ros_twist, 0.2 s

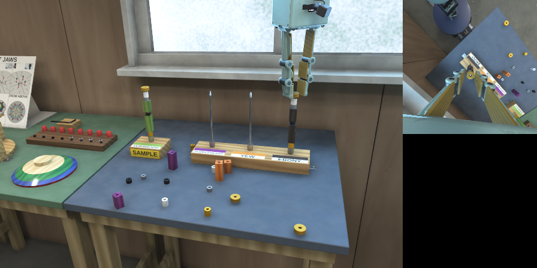R 578 -218 238, 0 0 -100, 77 63 0, 34. Base. Camera 562 721 515, 27 -87 -41, -96 -28 -5

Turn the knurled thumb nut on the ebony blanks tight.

twist: {linear: {x: 0.000, y: 0.000, z: -0.002}, angular: {x: 0.00, y: 0.00, z: 0.79}}
gripper: {position: 0.034}
cmd_vel: {linear: {x: 0.000, y: 0.000}, angular: {z: 0.00}}
